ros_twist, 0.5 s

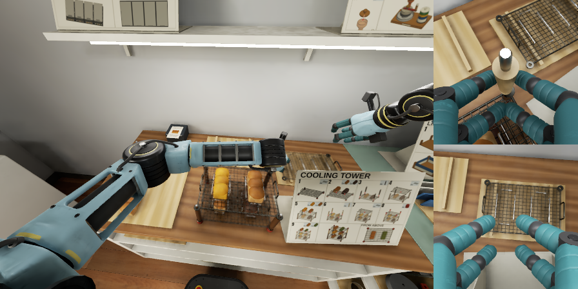R 562 -384 1189, 53 4 -85, 8 -100 0, 20, tips 18 -18 131, 19 18 131, -19 18 131, -19 -18 131. L 521 -177 1072, 55 -32 -77, -50 -87 0, 14, tips 19 15 130, 19 -15 131, -19 -5 128, -19 6 128. Base. Head 6 44. Camera 136 6 1515, 71 8 -70, 10 -99 0

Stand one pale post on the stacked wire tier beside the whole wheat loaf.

right_twist: {linear: {x: 0.000, y: 0.000, z: 0.000}, angular: {x: 0.00, y: 0.00, z: 0.00}}
right_gripper: {position: 0.020}
right_thumb: {thumb_x: 0.000, thumb_y: 0.000, thumb_z: 0.000}
right_index: {index_x: 0.000, index_y: 0.000, index_z: 0.000}
right_middle: {middle_x: 0.000, middle_y: 0.000, middle_z: 0.000}
right_ring: {ring_x: 0.000, ring_y: 0.000, ring_z: 0.000}
left_twist: {linear: {x: -0.002, y: -0.002, z: -0.015}, angular: {x: 0.00, y: 0.00, z: 0.00}}
left_gripper: {position: 0.000}
left_thumb: {thumb_x: 0.000, thumb_y: 0.000, thumb_z: 0.000}
left_index: {index_x: 0.000, index_y: 0.000, index_z: 0.000}
left_middle: {middle_x: 0.000, middle_y: 0.000, middle_z: 0.000}
left_ring: {ring_x: 0.000, ring_y: 0.000, ring_z: 0.000}
cmd_vel: {linear: {x: 0.000, y: 0.000}, angular: {z: 0.000}}
head: {pan: 0.00, tilt: 0.00}
